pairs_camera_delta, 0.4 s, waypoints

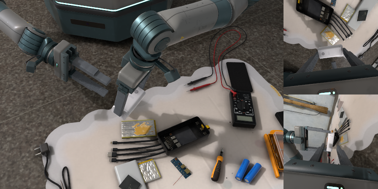R -110 -24 812, 85 53 -9, -23 52 82, 52. L -34 10 786, -21 54 82, -53 64 -56, 102. Camera 737, 0 -64 -77

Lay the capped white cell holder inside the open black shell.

R: position x=-10 y=-7 z=+1 rotation rx=-0.5 ry=+0.4 rz=-0.3 | L: position x=+82 y=+29 z=-12 rotation rx=-7.0 ry=+12.0 rz=+9.6 grip=-11
